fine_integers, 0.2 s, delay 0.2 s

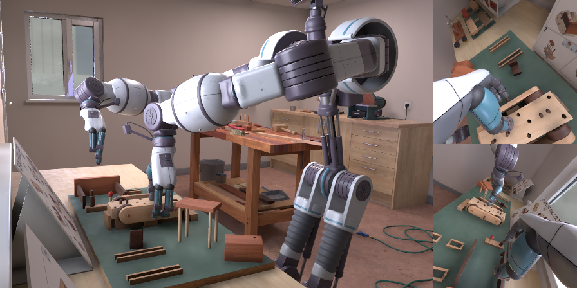R 761 -260 179, -1 2 -100, 17 98 2, 44, tips 21 14 154, 21 102 155, 9 54 94. L 660 56 91, 0 -42 -91, -2 -91 42, 51, tips 21 -23 153, 33 -95 155, 9 -93 154. Base. Camera 1010 1079 437, -46 -87 -15, -89 46 3
76092,-26008,17910,-2741,-31150,-264,4411,2147,1390,15367,2149,10244,15466,881,5438,9381,66047,5589,9129,27090,-218,37,5073,2130,-2282,15288,3348,-9467,15470,880,-9322,15399,0,0,0

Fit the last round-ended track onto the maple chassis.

76099,-26026,17906,-2740,-31150,-269,11900,2007,-4351,13125,2968,15794,13203,549,15204,13423,66052,5515,9099,27069,-233,33,4962,2146,-2353,15290,3346,-9163,15468,876,-9295,15396,-2,-7,-1
